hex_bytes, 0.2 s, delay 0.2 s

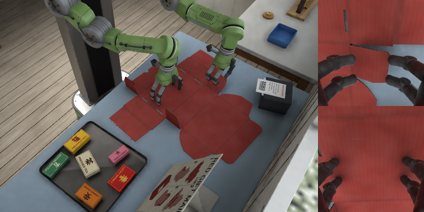R 39 960 792, 1 100 -1, 72 0 69, 105, tips 19 -61 146, 18 60 146, -18 61 146, -18 -62 146. L 265 945 860, -7 99 -8, 70 10 71, 46, tips 18 32 132, 18 -30 130, -18 -30 131, -18 32 131. Base. Camera 976, 1 80 60, 100 -1 0

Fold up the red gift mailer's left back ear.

8008008008008008004A38008008008008008008008008008008117FF8047D97E2800800800C268007F37F7800800800800800800800800800800800800
